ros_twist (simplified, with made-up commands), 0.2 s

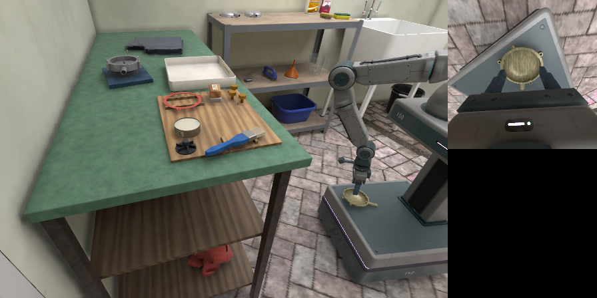R 177 -103 339, -11 5 -99, -46 -89 0, 72. Base. Camera 945 662 1195, -11 -79 -60, -99 12 3

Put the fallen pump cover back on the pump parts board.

twist: {linear: {x: -0.060, y: 0.044, z: -0.083}, angular: {x: -0.21, y: -0.31, z: 0.17}}
gripper: {position: 0.072}
cmd_vel: {linear: {x: 0.000, y: 0.000}, angular: {z: 0.00}}
